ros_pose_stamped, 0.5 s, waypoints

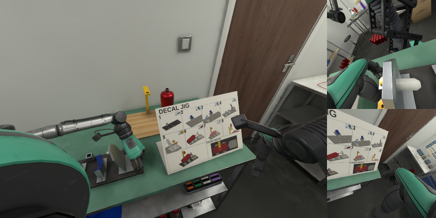R 424 -75 236, 0 0 -100, 100 0 0, 96, tips 15 -12 123, 21 106 124, 4 106 125, -13 107 122, -28 104 102. L 306 330 38, 0 0 -100, 35 94 0, 31, tips 15 -25 124, 25 -71 126, 5 -71 125, -9 -40 58, -22 -41 52. Base. Head 30 34. Camera 97 44 584, 69 41 -60, 50 -87 -2
right_pose: {position: {x: 0.4240, y: -0.0746, z: 0.2361}, orientation: {x: -0.707, y: -0.707, z: 0.000, w: 0.000}}
right_gripper: {position: 0.0960}
right_thumb: {thumb_x: 0.0150, thumb_y: -0.0120, thumb_z: 0.1231}
right_index: {index_x: 0.0211, index_y: 0.1056, index_z: 0.1242}
right_middle: {middle_x: 0.0040, middle_y: 0.1063, middle_z: 0.1253}
right_ring: {ring_x: -0.0125, ring_y: 0.1067, ring_z: 0.1216}
right_little: {little_x: -0.0281, little_y: 0.1044, little_z: 0.1022}
left_pose: {position: {x: 0.3059, y: 0.3296, z: 0.0377}, orientation: {x: -0.177, y: -0.984, z: 0.000, w: 0.002}}
left_gripper: {position: 0.0310}
left_thumb: {thumb_x: 0.0151, thumb_y: -0.0251, thumb_z: 0.1242}
left_index: {index_x: 0.0247, index_y: -0.0709, index_z: 0.1259}
left_middle: {middle_x: 0.0047, middle_y: -0.0712, middle_z: 0.1253}
left_ring: {ring_x: -0.0094, ring_y: -0.0405, ring_z: 0.0576}
left_little: {little_x: -0.0221, little_y: -0.0408, little_z: 0.0524}
base: {forward: 0.0000, left: 0.0000, turn_left: 0.000}
head: {pan: 0.519, tilt: 0.601}

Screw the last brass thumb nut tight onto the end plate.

right_pose: {position: {x: 0.4242, y: -0.0747, z: 0.2361}, orientation: {x: -0.707, y: -0.707, z: 0.000, w: 0.000}}
right_thumb: {thumb_x: 0.0149, thumb_y: -0.0120, thumb_z: 0.1231}
left_pose: {position: {x: 0.3040, y: 0.3311, z: 0.0375}, orientation: {x: -0.101, y: -0.995, z: 0.002, w: 0.001}}
left_gripper: {position: 0.0353}
left_thumb: {thumb_x: 0.0156, thumb_y: -0.0216, thumb_z: 0.1241}
left_index: {index_x: 0.0243, index_y: -0.0724, index_z: 0.1259}
left_middle: {middle_x: 0.0052, middle_y: -0.0728, middle_z: 0.1253}
left_ring: {ring_x: -0.0104, ring_y: -0.0402, ring_z: 0.0656}
left_little: {little_x: -0.0218, little_y: -0.0400, little_z: 0.0575}
base: {forward: 0.0000, left: -0.0001, turn_left: 0.000}
